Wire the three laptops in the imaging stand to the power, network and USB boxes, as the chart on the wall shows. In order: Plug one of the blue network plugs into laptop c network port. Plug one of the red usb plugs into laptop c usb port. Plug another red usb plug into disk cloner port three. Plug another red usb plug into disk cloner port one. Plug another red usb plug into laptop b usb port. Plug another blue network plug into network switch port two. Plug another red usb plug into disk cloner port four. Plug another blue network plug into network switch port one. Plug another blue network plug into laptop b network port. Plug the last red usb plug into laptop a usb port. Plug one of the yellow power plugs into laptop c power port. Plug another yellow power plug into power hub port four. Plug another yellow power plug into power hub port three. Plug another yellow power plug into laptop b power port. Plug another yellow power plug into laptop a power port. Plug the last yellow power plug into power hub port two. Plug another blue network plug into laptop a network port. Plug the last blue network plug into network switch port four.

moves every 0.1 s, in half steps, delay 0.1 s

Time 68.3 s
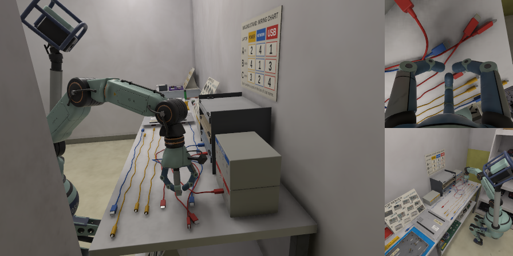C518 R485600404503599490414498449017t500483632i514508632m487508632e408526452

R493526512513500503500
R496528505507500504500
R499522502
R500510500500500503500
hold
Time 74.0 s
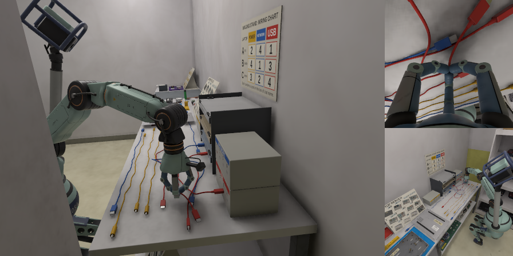C518 R484603408500600500412500453002t500492633i508505633m492505633e409528450

R495470506500514500500
R493472505500518500500
R492474506500524500500
R489482504500526500500
R487488503500528500500
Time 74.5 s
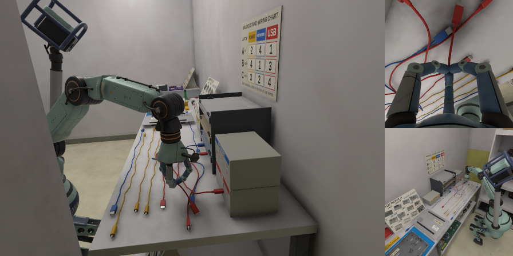C518 R482596409501600500405500469002t500492633i508505633m492505633e406525452

R487490500500528500500
R487490500500528500500
R487490500499530502500
R487490503500528503500
R487494503502526501500
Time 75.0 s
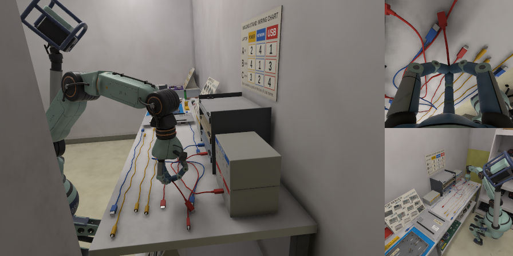C518 R478593409500600499400500496002t500493633i508505633m492505633e403521453

R490494500500522500500
R493496499500514500500
R497498500
hold
hold
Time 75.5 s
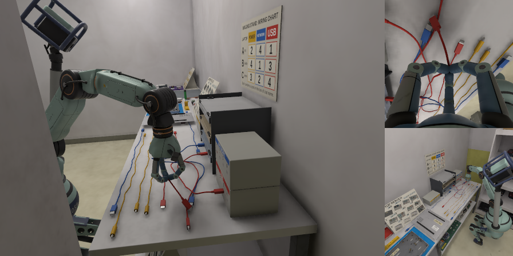C518 R476592410500600500400500509002t500493633i508505633m492506633e402519454

Rm507495495
R500498500
R500486497500506500500
R499474494500512500500
R500468490498516499500
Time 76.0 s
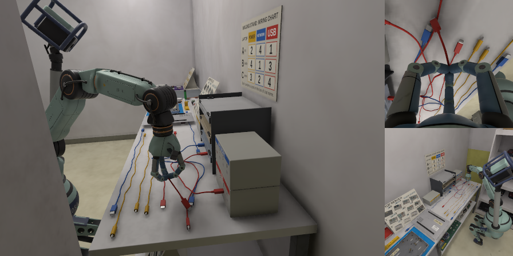C518 R476590409500600500401500512002t500493633i508505633m492506634e402519454

R499472486500518500500
R501482477500522500500
R503494468500524500500
R504500464500524500500
R504500464500524500500
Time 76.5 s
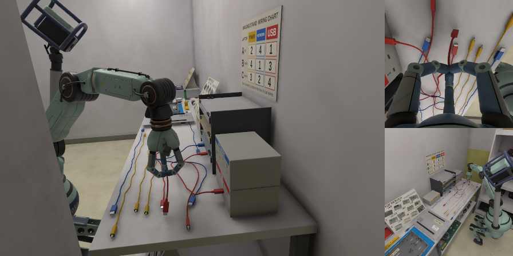C518 R476585403500600499405500531002t500493633i508505633m492506634e403521451

R504500470500522500500
R503500474500518500500
R501502483500510500500
hold
hold
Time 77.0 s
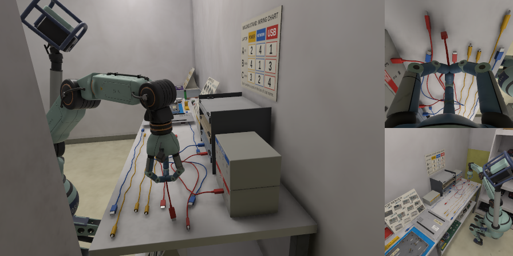C518 R477585397500600500411500545002t500493633i508505633m492506634e405526445

hold
hold
hold
hold
hold
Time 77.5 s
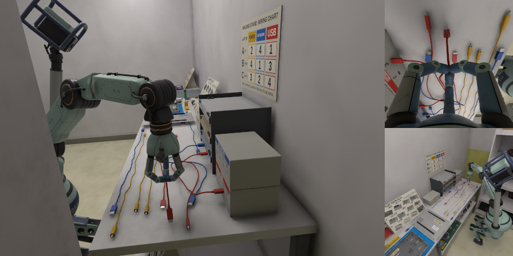C518 R477585397500600500411500545002t500493633i508505633m492506634e405526445

hold
hold
R499498489500496500500
R498496477500490500500
R498500475500486500500
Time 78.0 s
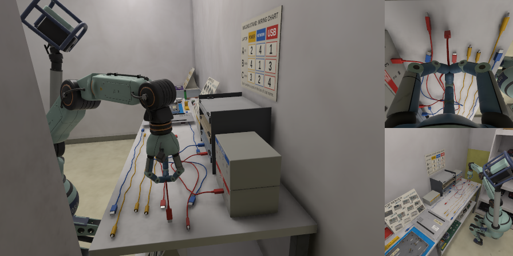C518 R477585395500600500410500543002t500493633i508505633m492506634e405527445

R499504479500484500500
R501512496500484500500
R503520513500488500500
R503522521500490500500
R503522521498492499500
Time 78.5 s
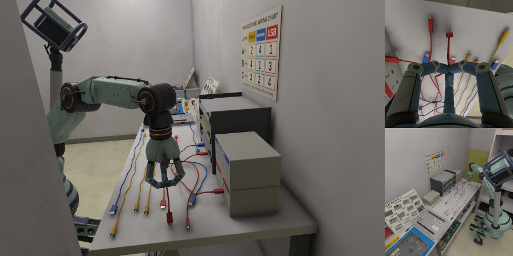C518 R477588394500600500405500531002t500493633i508505633m492506634e406529443

R503522521500494500500
R502522523500494500500
R505526519500494500500
R503526518500494500500
R503526515500494500500
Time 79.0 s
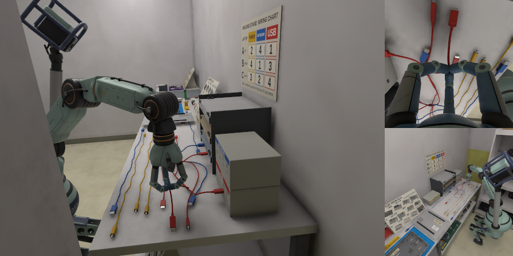C518 R478594399500600499403500525002t500493633i508505633m492506634e405526447

R503526515500494500500
R504526514500494500500
R504528511500494500500
R502530510500494500500
R504530508500494500500
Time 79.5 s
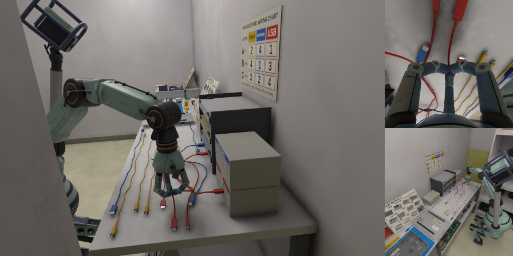C518 R479602403500600499402500519002t500493633i508505633m492506634e406526449

R504526508500496500500
R503522505500496500500
R500512503
hold
R500500500
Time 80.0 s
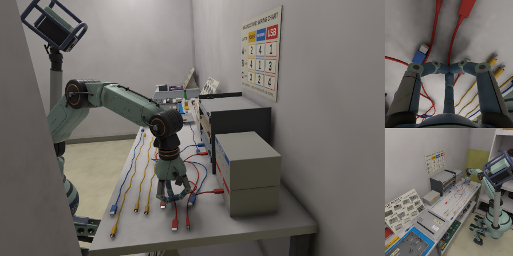C518 R480607404500600499401500516002t500493633i508505633m492506634e407527449

hold
hold
hold
R493500499
R483498499
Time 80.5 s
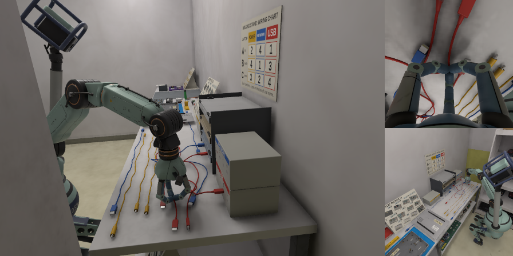C518 R480607404500600499401500516002t500493633i508505633m492506634e407527449

R478496498
R480496499
R481498498
R484496497
hold
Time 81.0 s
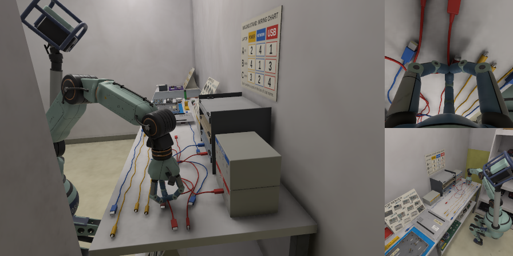C518 R474606404500600499401500516002t500493633i508505633m492506634e404523450

R497500500
hold
hold
Ri493496495
Rt500502497i496498496m504497496
Rt500496499i501501498m498500498
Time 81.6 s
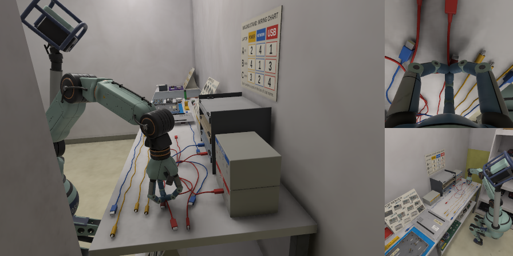C518 R474606404500600499401500516002t500493633i508505633m492506634e403522450

Rt500493499i505503499m495502499
Rt500493500i505503500m494503500
Rt500495501i505502501
Rt500498500i502501500m498501500
hold
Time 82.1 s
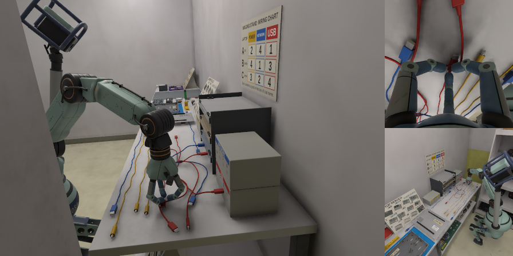C518 R474606404500600499401500516014t500485633i513507633m487508633e403522450

hold
hold
hold
hold
R501484496498500499500t500494500i505503500m495503500
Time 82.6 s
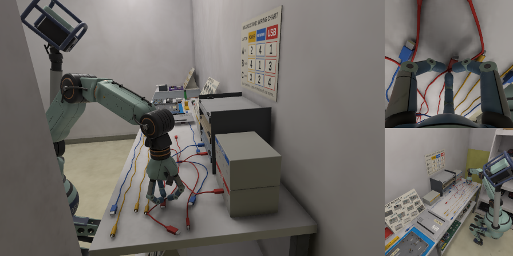C518 R474606404500600499401500516015t500484632i513508632m487508632e403522450

R503470490497496497500
R507472482487484497500
R510482475476470498500
R512488473472460500500
R509490474470454501500
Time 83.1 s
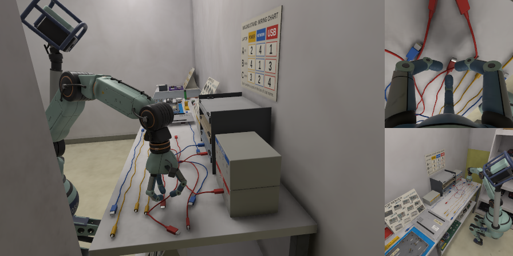C518 R475601400502599490400502504026t500479632i518510632m482511632e402520452

R509492476468452505500
R509492476468452505500
R509494476469452506500
R509496476472454508500
R508498478474458510500
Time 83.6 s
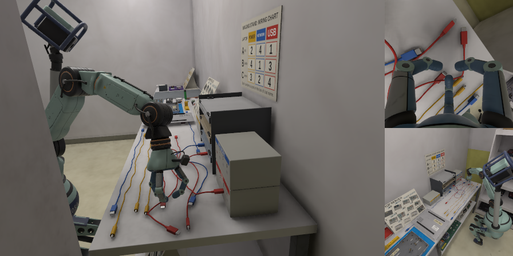C518 R478598392509593465408494461027t500478632i518511632m482511632e400517457

R507502479477464509500
R508508478482472509500
R508518478489480507500
R506526484495490506500
R501528493
